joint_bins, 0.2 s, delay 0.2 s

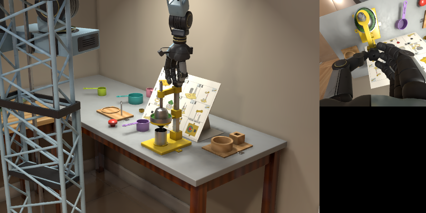R joints 79 46 37 125 124 -26 131, 415 -367 305, 5 6 -100, 64 77 7, 30, tips 0 -24 175, 30 18 177, 0 29 178, -30 18 176. Torso joints 774. Base. Camera -1373 -1223 851, 84 44 -32, 47 -88 1

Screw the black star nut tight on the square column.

114 122 111 131 142 141 171 25 128 127 129 128 128 128 128 128 128 128 128 128 128 128 128 128
